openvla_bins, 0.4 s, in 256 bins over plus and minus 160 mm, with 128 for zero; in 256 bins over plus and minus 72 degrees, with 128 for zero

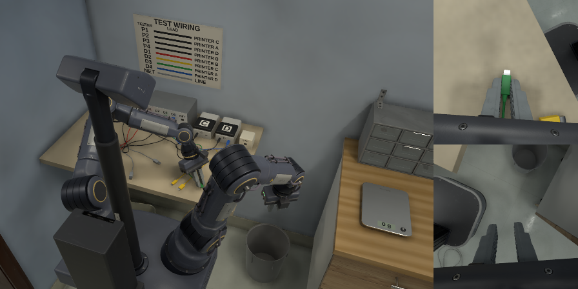R 198 215 1246, -7 60 80, 98 -11 17, 22. L -67 156 1479, 26 90 36, -75 42 -51, 11. Base. Camera 1116, 3 -75 -66

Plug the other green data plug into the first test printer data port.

128 128 128 128 128 128 50 114 83 103 128 116 118 0 128 128 128
